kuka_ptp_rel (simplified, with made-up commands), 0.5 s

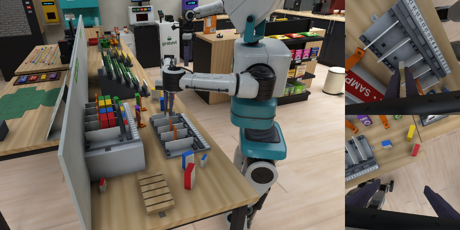R joints -17 134 23 106 -50 80 -152, 400 -334 291, 0 0 -100, 0 -100 0, 128. L joints 92 5 -94 82 89 -101 -11, 445 27 123, -1 26 -97, -100 -4 0, 13. Torso joints 398. Base. Camera 176 1070 706, 20 -85 -49, -98 -22 -3

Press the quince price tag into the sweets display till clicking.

R: PTP_REL {A1 -0.17, A2 -0.02, A3 -0.07, A4 0.17, A5 -0.14, A6 -0.29, A7 0.10}
L: PTP_REL {A1 -1.70, A2 -6.41, A3 -3.03, A4 0.95, A5 7.13, A6 4.44, A7 33.29}
L: GRIP(0.0)
SET_torso({t1 2.0})
